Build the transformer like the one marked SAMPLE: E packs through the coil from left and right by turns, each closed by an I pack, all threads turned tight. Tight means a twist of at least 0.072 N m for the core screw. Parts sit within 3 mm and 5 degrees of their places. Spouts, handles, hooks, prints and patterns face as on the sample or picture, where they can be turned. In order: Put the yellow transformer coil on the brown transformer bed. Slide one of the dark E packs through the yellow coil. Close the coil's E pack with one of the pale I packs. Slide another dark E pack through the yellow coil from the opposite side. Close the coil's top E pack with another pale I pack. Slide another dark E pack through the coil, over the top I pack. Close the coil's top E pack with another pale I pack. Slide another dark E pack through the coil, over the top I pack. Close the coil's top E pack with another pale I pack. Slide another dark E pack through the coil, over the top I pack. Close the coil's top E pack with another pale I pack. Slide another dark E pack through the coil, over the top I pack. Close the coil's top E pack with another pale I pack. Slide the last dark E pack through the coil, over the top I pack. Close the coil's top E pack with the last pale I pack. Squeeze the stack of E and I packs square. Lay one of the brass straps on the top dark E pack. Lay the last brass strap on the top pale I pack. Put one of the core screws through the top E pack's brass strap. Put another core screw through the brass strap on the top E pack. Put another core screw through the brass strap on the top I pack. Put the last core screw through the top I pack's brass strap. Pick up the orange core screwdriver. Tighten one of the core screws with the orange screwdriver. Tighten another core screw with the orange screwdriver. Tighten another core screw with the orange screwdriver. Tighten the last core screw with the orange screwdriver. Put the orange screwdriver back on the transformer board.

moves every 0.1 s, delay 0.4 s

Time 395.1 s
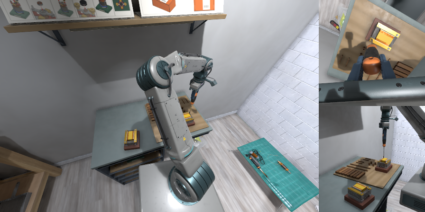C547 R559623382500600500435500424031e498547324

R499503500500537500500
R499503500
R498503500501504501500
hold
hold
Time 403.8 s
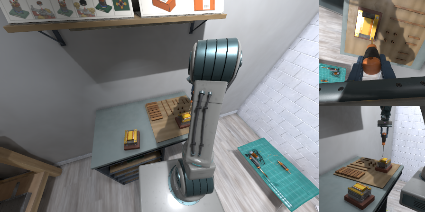C547 R560620383500600499440501580031e532529308

hold
R500501500
R500503500
R500504500
R500505500
R500505500
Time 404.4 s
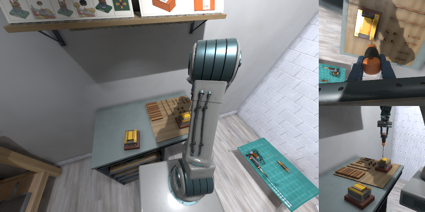C547 R561621383500600499441501580031e532529309

hold
R500503500
hold
hold
R500503499501512500500
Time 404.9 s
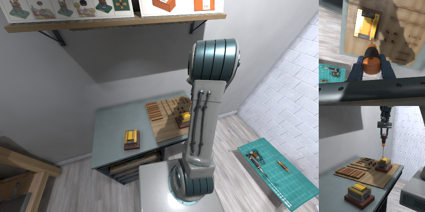C547 R561622384500600499441501580031e532530310

R500503499500524500500
R500503499500531500500
R500503499500531500500
R499503498500532500500
R499503498500530500500
R499503499500520500500
hold
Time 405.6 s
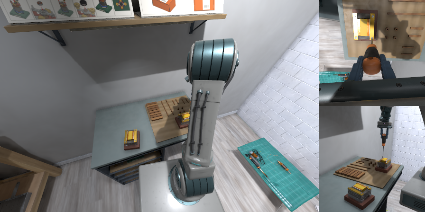C547 R561622383500600499463501593031e531530310

hold
hold
R500502499500512501500e495501502
R499502499500524500500
R499502498500531500500
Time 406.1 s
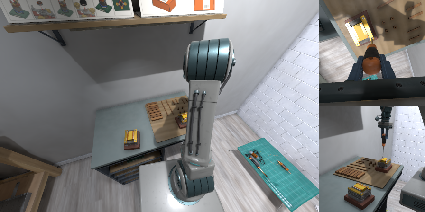C547 R561623383500600499501501600031e529530310

R499502498500532500500
R499502498500533501500
R499502499500531501500
R498502499500521500500
hold
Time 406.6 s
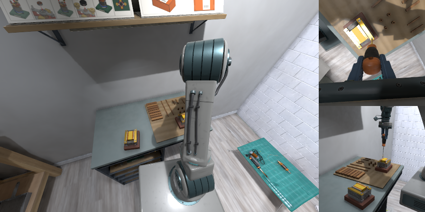C547 R561623382500600499526501597031e527530310

R499502500500503501500
hold
hold
R499502500500496501504
R500501500500491501500
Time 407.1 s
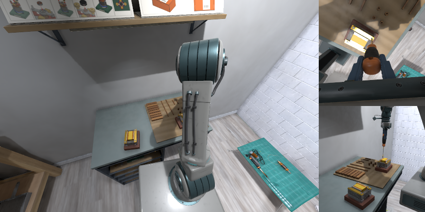C547 R560623382500600500560500580031e525530310

R500492500500492501500
R501485502499497500500
R503491511497505497500
R507505521494511495500
R509518528492515494500
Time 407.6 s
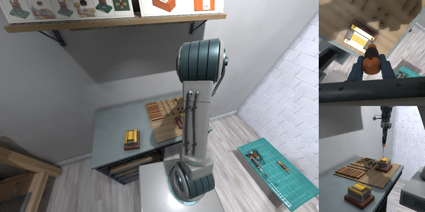C547 R560623382500600499556500583031e526530310

R510522529492517494500e489534548
R510523528493518494500
R509523528493517493500
R509523529492517494500
R509522528492518494500
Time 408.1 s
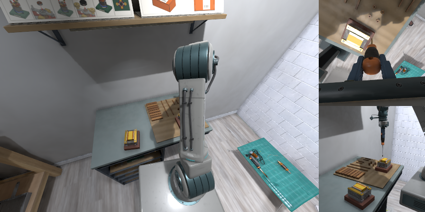C547 R563622388505600492564503577031e524536319

R510522528492518494500
R509522527493517494500
R508520524494514495500
R506518520495512496500
R502516515498507498500
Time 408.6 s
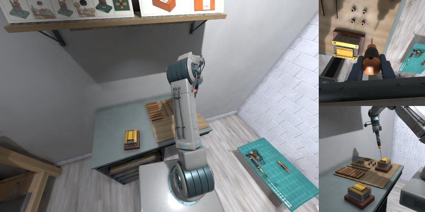C547 R567634405511596474586504550031e524562346

R498517513502503500500
R493518519506500502500
R490522528509500503500
R489531534512500505504
R489537533513500505500
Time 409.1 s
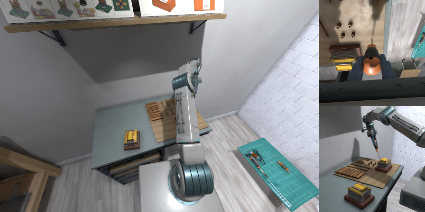C547 R570643415511592463595501532031e532579355

R490537531515500505500
R490538529515500504500
R492541525514500505500
R494542520513500504500e495510503
R496539514510500503500
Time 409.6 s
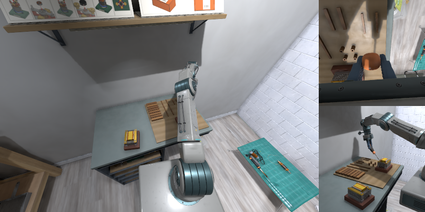C547 R566655428507597476595501532032e535588359

R497532509507500502500
R498523506
R500515503
R500508502
R500504501
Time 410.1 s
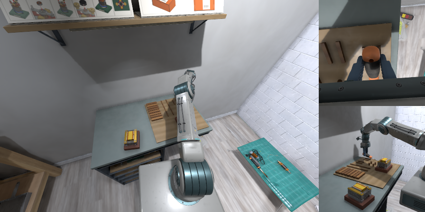C547 R562674439500600497595501532032e535595360

hold
hold
R500501500500499500513
R500500500
R500500500500500501500
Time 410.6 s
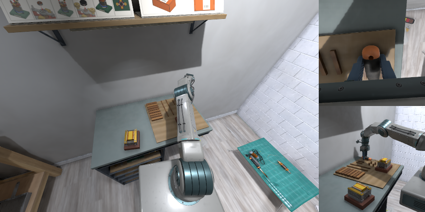C547 R562681441500600499595501532031e535599361

hold
hold
hold
hold
hold
